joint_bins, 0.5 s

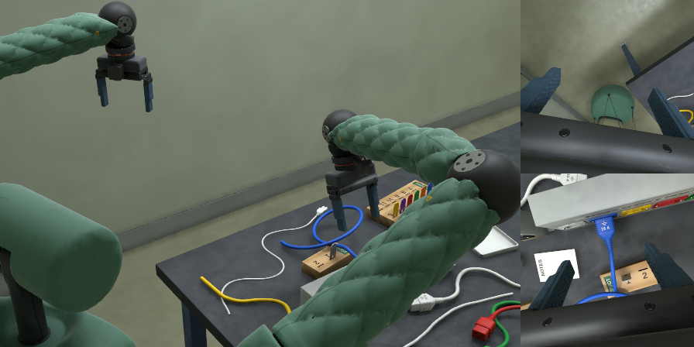R joints -51 140 48 95 -66 94 -11, 781 -334 168, -21 -27 -94, -79 61 0, 88. L joints 125 38 -111 79 -64 97 -142, 865 268 344, 0 0 -100, 0 -100 0, 110. Torso joints 532. Camera -534 -517 1013, 83 26 -48, 30 -96 -1

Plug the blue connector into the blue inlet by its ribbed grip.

128 129 129 126 129 130 128 205 128 128 128 128 128 128 128 255 129
